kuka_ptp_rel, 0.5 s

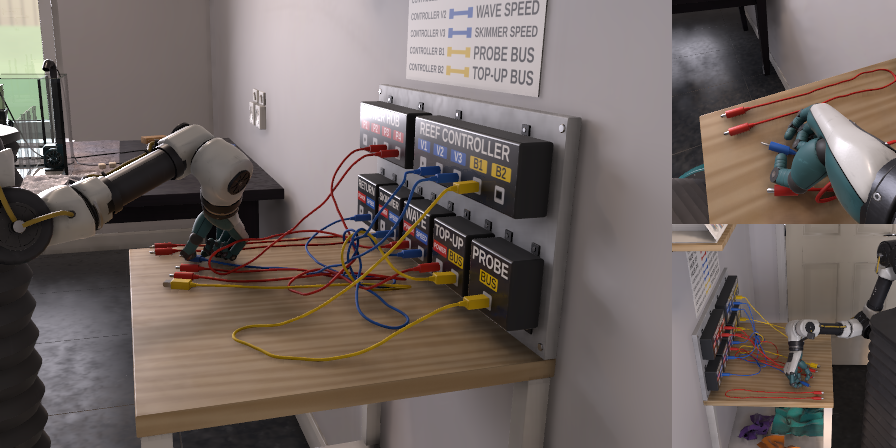R joints 5 10 105 41 -87 -1, 403 -161 4, -33 40 -86, 92 34 -19, 12, tips 18 28 107, 17 66 108, 7 44 74, -10 40 66, -21 39 59. Torso joints 406. Base. Camera -236 -1115 373, 69 67 -26, 70 -72 1

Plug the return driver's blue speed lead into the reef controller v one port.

PTP_REL {A1 -1.73, A2 0.12, A3 0.20, A4 0.50, A5 5.94, A6 -0.17}
GRIP(12.3)
